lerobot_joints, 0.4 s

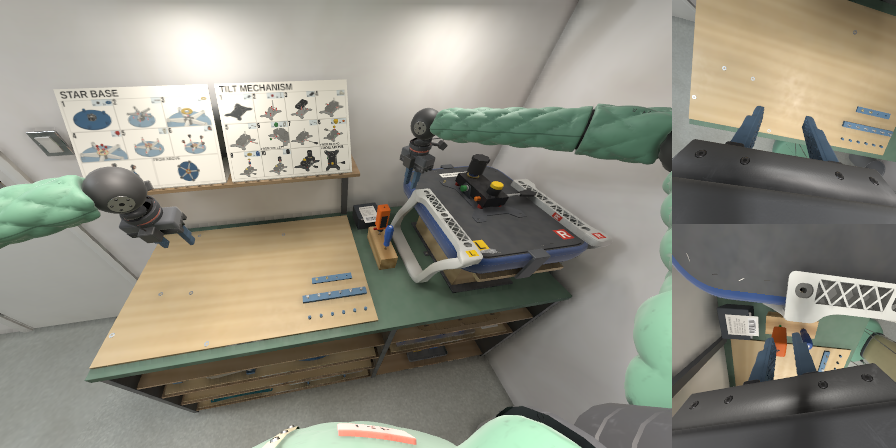R joints 103 53 -110 98 95 -79 110, 812 -348 1075, 1 -1 -100, -92 -39 0, 24. L joints 94 78 -98 134 74 -79 62, 590 374 1080, 25 2 -97, 7 -100 0, 55. Torso joints 764. Base. Head -6 43. Camera 145 -7 1528, 72 -7 -69, -10 -100 0
{"right_j1.pos": 102.9, "right_j2.pos": 53.2, "right_j3.pos": -110.3, "right_j4.pos": 98.1, "right_j5.pos": 95.5, "right_j6.pos": -78.7, "right_j7.pos": 110.0, "right_grip.pos": 22, "left_j1.pos": 94.4, "left_j2.pos": 77.9, "left_j3.pos": -98.5, "left_j4.pos": 134.2, "left_j5.pos": 74.3, "left_j6.pos": -79.0, "left_j7.pos": 61.9, "left_grip.pos": 50, "t1.pos": 763.9, "forward.pos": 0.0, "left.pos": 0.0, "turn_left.pos": 0.0, "pan.pos": -5.7, "tilt.pos": 42.9}

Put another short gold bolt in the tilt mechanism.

{"right_j1.pos": 99.2, "right_j2.pos": 49.3, "right_j3.pos": -111.0, "right_j4.pos": 104.5, "right_j5.pos": 92.0, "right_j6.pos": -74.9, "right_j7.pos": 101.8, "right_grip.pos": 22, "left_j1.pos": 94.4, "left_j2.pos": 77.9, "left_j3.pos": -98.5, "left_j4.pos": 134.2, "left_j5.pos": 74.3, "left_j6.pos": -79.0, "left_j7.pos": 61.9, "left_grip.pos": 50, "t1.pos": 764.2, "forward.pos": 0.0, "left.pos": 0.0, "turn_left.pos": 0.0, "pan.pos": -5.7, "tilt.pos": 42.9}
